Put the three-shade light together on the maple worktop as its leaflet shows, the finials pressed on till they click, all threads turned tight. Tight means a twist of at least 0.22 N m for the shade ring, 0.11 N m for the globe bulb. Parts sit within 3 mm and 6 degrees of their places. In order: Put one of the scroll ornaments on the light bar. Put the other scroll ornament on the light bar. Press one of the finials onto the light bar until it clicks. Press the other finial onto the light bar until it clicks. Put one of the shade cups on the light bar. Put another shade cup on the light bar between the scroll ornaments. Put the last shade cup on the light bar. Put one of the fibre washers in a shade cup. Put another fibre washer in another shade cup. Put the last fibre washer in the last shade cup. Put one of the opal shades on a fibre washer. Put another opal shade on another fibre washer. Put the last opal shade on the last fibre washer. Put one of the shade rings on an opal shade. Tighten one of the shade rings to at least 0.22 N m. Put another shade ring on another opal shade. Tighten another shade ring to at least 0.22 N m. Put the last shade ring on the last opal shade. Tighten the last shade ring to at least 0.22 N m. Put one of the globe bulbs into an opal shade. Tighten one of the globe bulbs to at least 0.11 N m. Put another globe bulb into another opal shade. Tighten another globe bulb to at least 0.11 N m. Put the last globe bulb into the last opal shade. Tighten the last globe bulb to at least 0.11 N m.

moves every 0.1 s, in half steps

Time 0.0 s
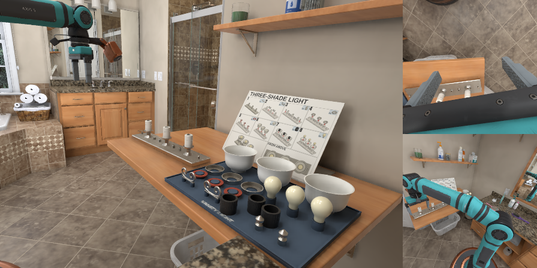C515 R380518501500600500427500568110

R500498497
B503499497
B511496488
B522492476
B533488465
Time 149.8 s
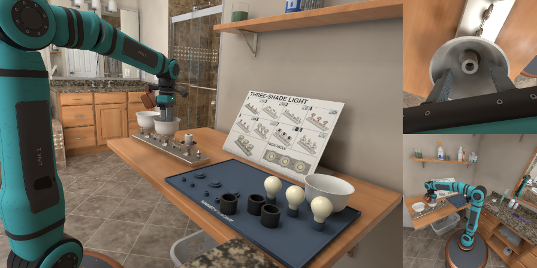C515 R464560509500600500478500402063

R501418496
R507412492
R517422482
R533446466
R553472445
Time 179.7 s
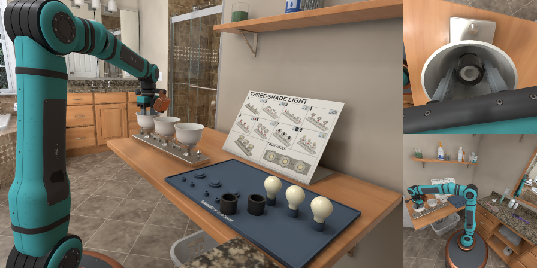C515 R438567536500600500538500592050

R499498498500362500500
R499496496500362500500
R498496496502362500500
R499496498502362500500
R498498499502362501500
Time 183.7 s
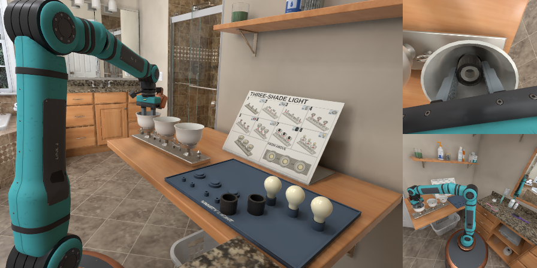C515 R438567536500600500419500559042

R499498498500638500500
R500498497500638500500
R499498497500638500500
R499498497500640500500
R500498498500640500500
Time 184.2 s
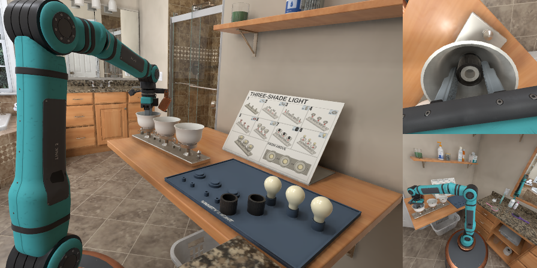C515 R438567536500600500510500599042

R500498498500638500500
R499498498500638500500
R499498498500638500500
R500498497500638500500
R500498497500632500500
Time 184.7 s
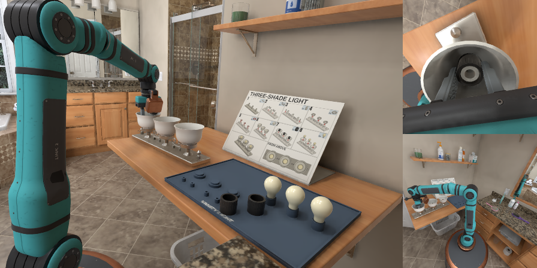C515 R438567536500600500591500541042

R499498497500592500500
R498498498500548500500
hold
hold
hold
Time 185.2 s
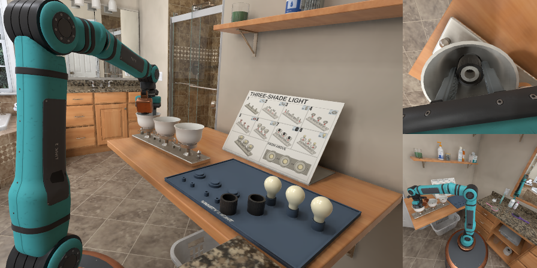C515 R438567536500600500600500501042

R500496498500464500510
R500496498500428500508
R498496498500392500500
R498498498500376500500
R499498497500366500500
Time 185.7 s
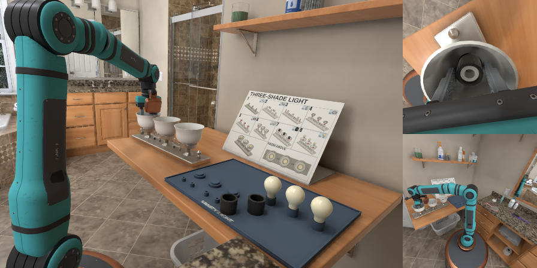C515 R438567536500600500585500552050

R499498497501362498500
R500498497501362499500
R498496497502362499500
R498496496500362500500
R498496498500362500500
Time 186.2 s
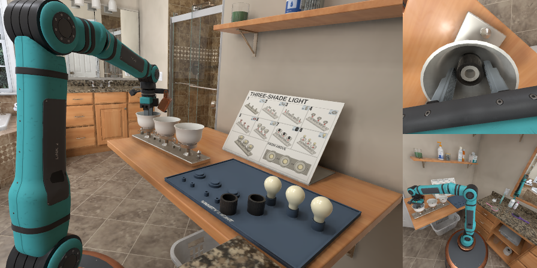C515 R438567536500600500498500600050

R498498498500362500500
R499498498500362500500
R499498497502360501500
R500496497502360501500
R499496498500362500500
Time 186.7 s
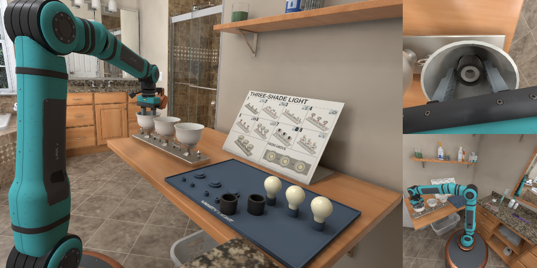C515 R438567536500600500412500548050

R499496498500362500500
R498498499500362500500
R500498498500362500500
R498498498502362500500
R499498497502362501500
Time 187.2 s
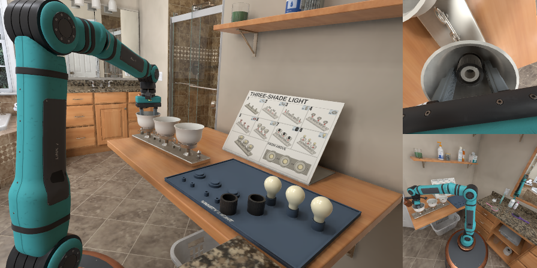C515 R438567536500600500414500448050

R499498497500362500500
R500496497500362500500
R499496498500362500500
R499496498500362500500
R498498498500362500500
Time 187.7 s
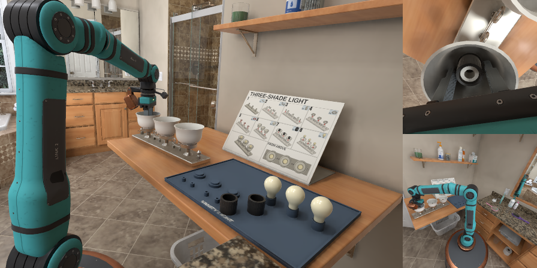C515 R438567536500600501502501400050

R498498498498362500500
R499498498498362500500
R499498497500368500500
R498496499500410500500
R499496499500462500483
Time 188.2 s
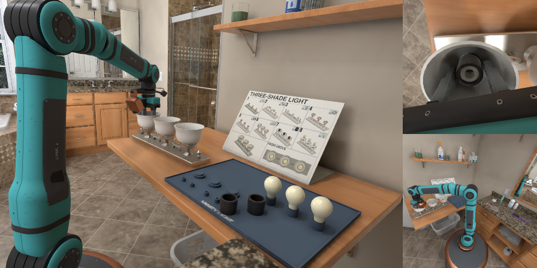C515 R438567536500600500584500445050

R499496498500522500500
R499498498500566500500
R499498498500602500500
R500498497500624500500
R500498497500634500500
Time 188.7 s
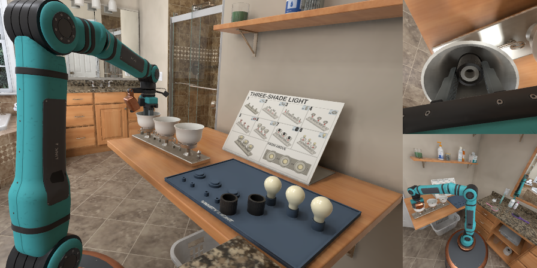C515 R438567536500600500549500413042

R499498497500638500500
R499498497500638500500
R500498498500638500500
R500498498500638500500
R499498498500638500500
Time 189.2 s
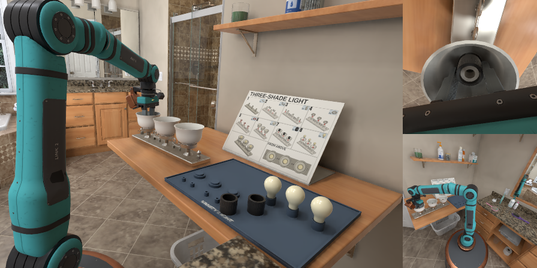C515 R438567536500600500450500413042

R499498498500638500500
R500498497500638500500
R500498497500638500500
R499498497500640500500
R498498498500640500500
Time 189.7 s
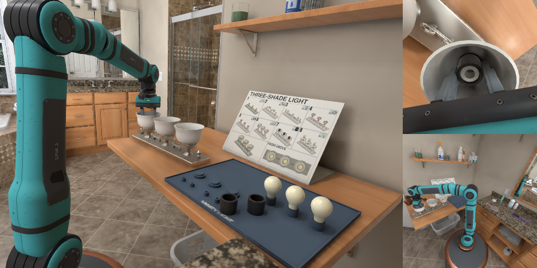C515 R438567536500600500400500500042

R498498496500638500500
R499498496500638500500
R498498496500638500500
R499498498500638500500
R500498497500638500500
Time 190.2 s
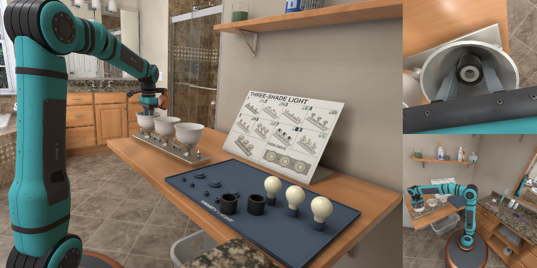C515 R438568536500600500450500587042

R499498497500638500500
R499498497500640500500
R498498498500640500500
R500498498500638500500
R499498498500638500500
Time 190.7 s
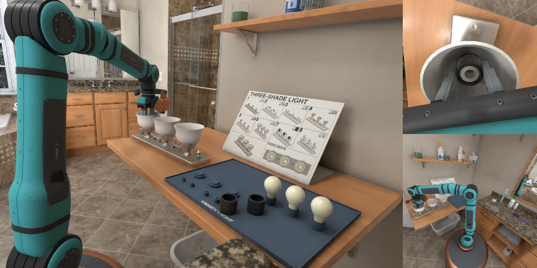C515 R438568536500600500550500587042

R499498498500638500500
R499498499500638500500
R500498497500632500500
R499498497500592500500
R498498498500548500500
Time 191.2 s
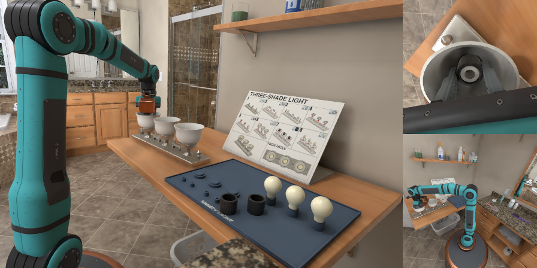C515 R438568536500600500600500507042

hold
hold
hold
R500498498500476500510
R500498498500450500509
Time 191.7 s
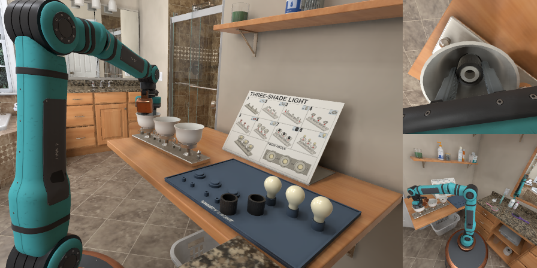C515 R438568536500600500600500504045

R500498498500412500500
R498498498500386500500
R499496498502370501500
R497496496502364501500
R500496497501362498500
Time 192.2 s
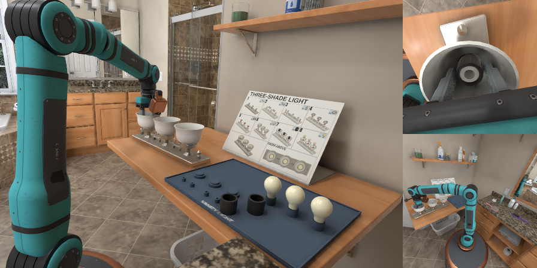C515 R438568536499600500565501576051

R499498498502362499500
R499498498502362499500
R498498499500362500500
R498496496500360500500
R498496498500360500500
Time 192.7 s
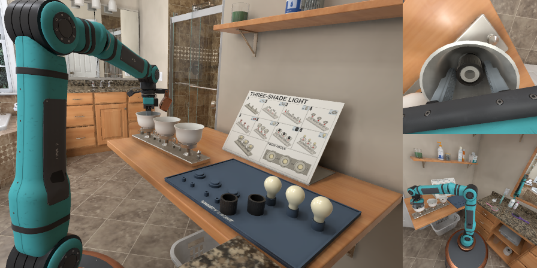C515 R438568536500600500467500594051

R499496497502362501500
R499498497502362501500
R500498497500362500500
R499498498500370500500
R499498498500410500500
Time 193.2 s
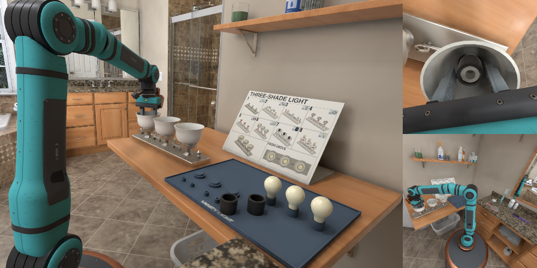C515 R438568536500600499402500520051

R498498498502462500482
R498496498502522500500
R498496498500566500500
R500496498500602500500
R500496498500622500500
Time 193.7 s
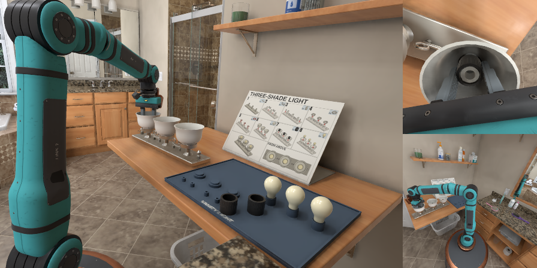C515 R438568536500600500405500533041

R499496498500634500500
R499496498500638500500
R499496499500638500500
R500496497500638500500
R499496497500638500500
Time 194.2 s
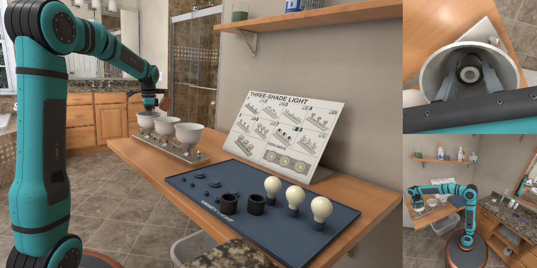C515 R438568536500600500479500598041

R498496498500638500500
R500496498500638500500
R500496498500632500500
R499496498500594500500
R499496498500552500500
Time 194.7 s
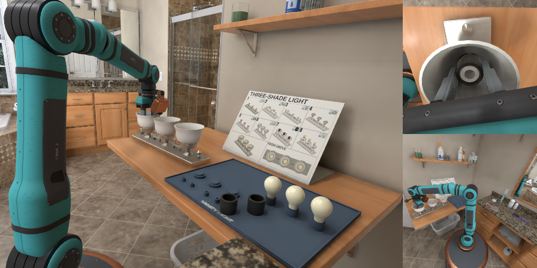C515 R438568536500600500567500574043

R499498499
hold
hold
R499498499500504500511
hold
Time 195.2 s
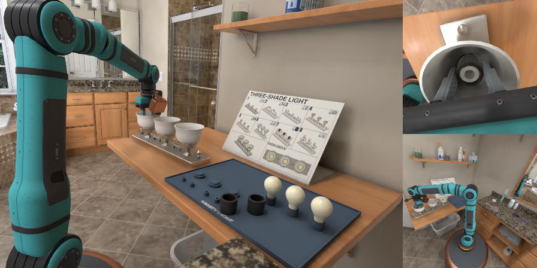C515 R438568536500600500572500569053

hold
hold
R498494496
R498476496
R499454499
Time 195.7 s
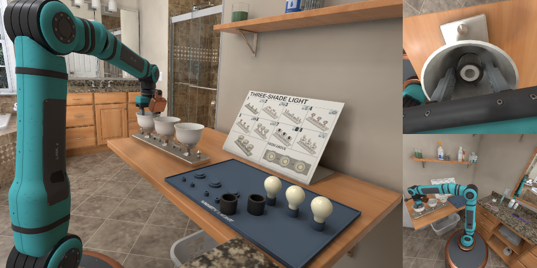C515 R438566536500600500573500568053

R499422499
R500402497
R501392493500498500500
R504400487500496500500
R513424471500490500500
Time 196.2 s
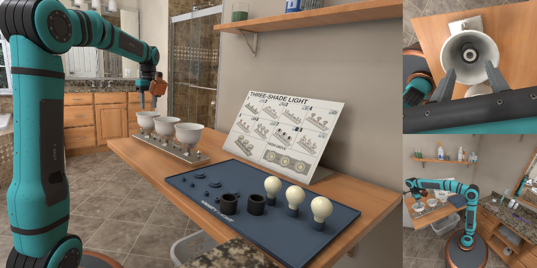C515 R439546535500600500572500569053

R524450451500482500500
R538474423500472500500
R550492402500464500500
R559502386500458500500
R563506379500456500500
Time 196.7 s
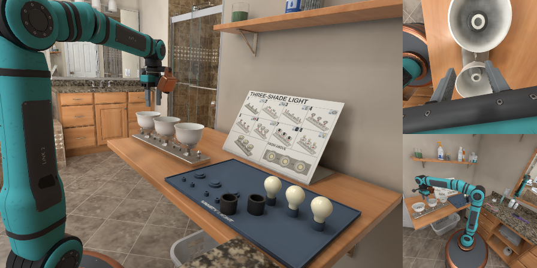C515 R449543517499600500554500584053

R564506378499454498500
R565506378501454497500
R564508378499454498500
R563508376499454498500
R564508377499454498500
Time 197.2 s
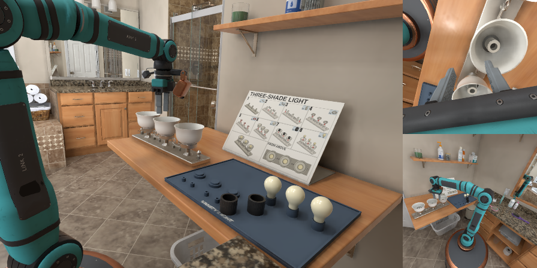C515 R463545491499600500522500598053

R565506376499454498500
R566506376500456498500
R566506378500456498500
R566510379498454498500
R566510377498454498500
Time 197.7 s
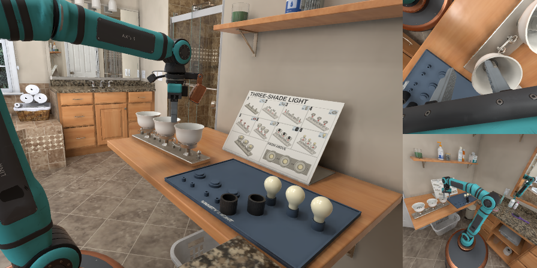C515 R477547465499600501488499599053

R565516377498454498500
R564518379498454498500
R565524379499456498500
R564526379499456498500
R565526379498456499500
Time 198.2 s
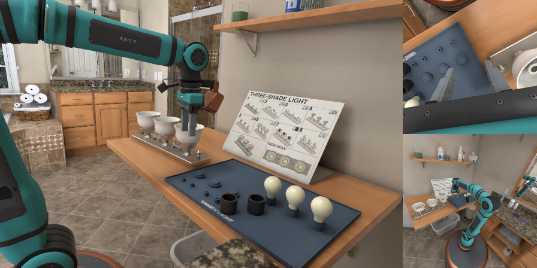C515 R491552439500600501455499589053

R564526380498454499500
R565528380498454499500
R564528380498454499500
R565528379498456499500
R566526380498456499500
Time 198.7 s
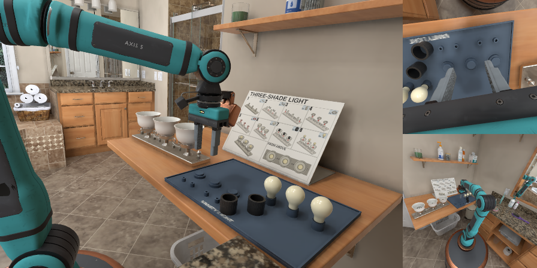C515 R505558413499600501428499569053

R565526382499456499500
R561526386497458497500
R553528400498462497500
R543528417499470498500
R532524441497478499500
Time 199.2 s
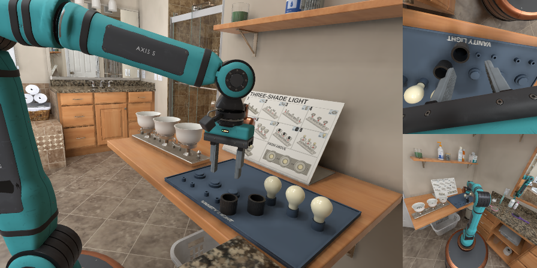C515 R517564391500600501411499546053

R520520462497486499500
R510512479
hold
hold
R500498500500500500500
hold
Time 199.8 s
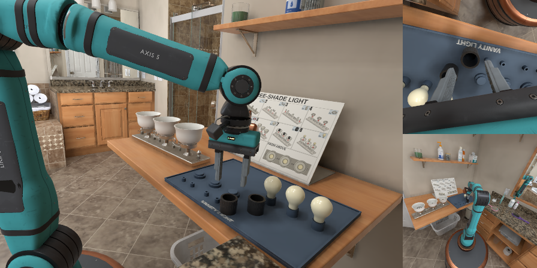C515 R519566388500600500409500542053

R498500501
R498514501
R498532501
R500550500
R498558501
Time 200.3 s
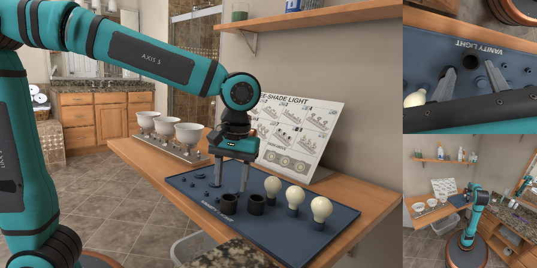C515 R520571388500600500409500542053

R498554501
R497544499
R497532499
R497520499
R498510501
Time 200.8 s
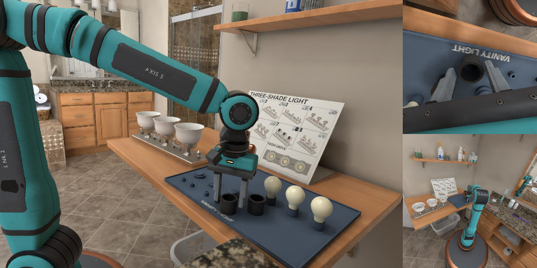C515 R519581388500600500409500542053

hold
hold
R498498501500500500460
R498498501500500500460
R498498501500500500460
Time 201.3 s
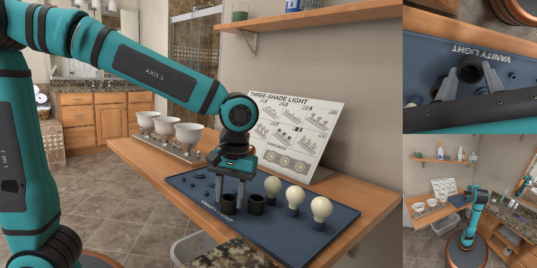C515 R519581388500600500409500542042

R497498499500500500490
R497498499500500500490
R497498499500500500490
hold
R500498500
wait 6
R496500502
hold
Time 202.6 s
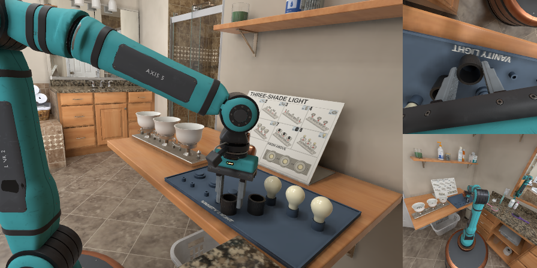C515 R520581388499600500409499542042

hold
hold
R494480507499498498500
R490460516499494498500
R479442541500484500500
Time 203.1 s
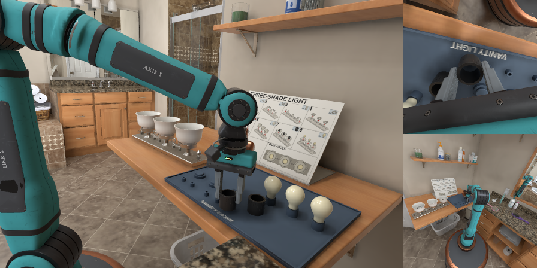C515 R519578389500600500409500540042

R468438565500474500500
R458440590500466500500
R449440604502460499500
R445444613503458501500
R446444614502456501500
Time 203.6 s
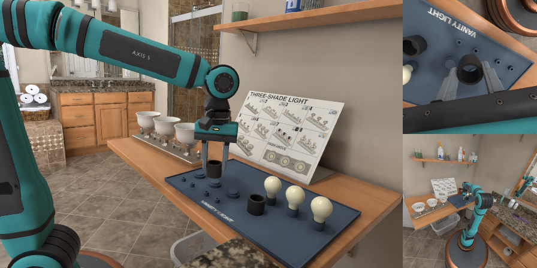C515 R509565410500600499401501514042

R445446615502456502500
R445444617502456502500
R443444617502454500500
R443444617502454500500
R443446615502454500500
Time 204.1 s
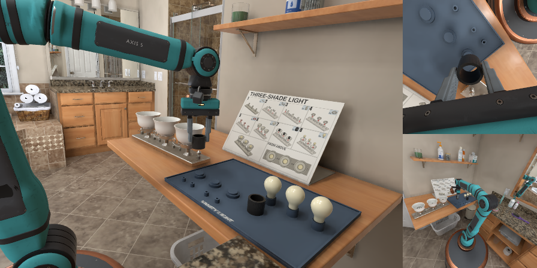C515 R498553435501600500402501481042

R444446617502456502500
R444448616501456502500
R445450619501456502500
R443460622502454501500
R442472623502452501500
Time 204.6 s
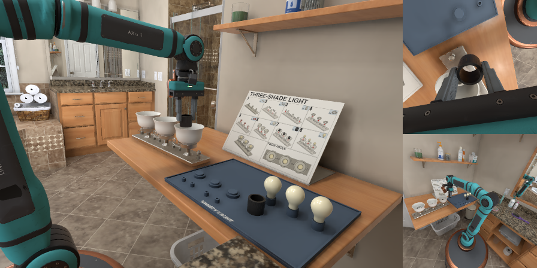C515 R486543461501600500414500449042

R441484625502452501500
R440492623502452501500
R441498626502452501500
R441500623502452501500
R442502623501454501500
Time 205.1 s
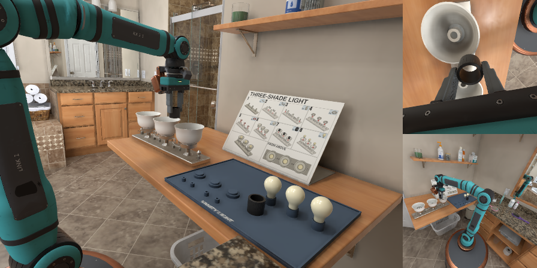C515 R473542487501600500437500422042

R443506618501456502500
R451512604501460502500
R459518587501466502500
R470518561501476502500
R480518539501484502500
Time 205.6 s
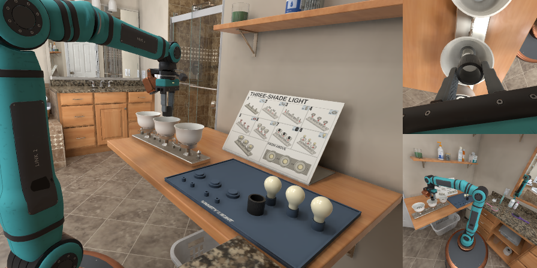C515 R464546507500600499459500409042

R489510518
hold
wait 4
R501498497
R500498496
hold
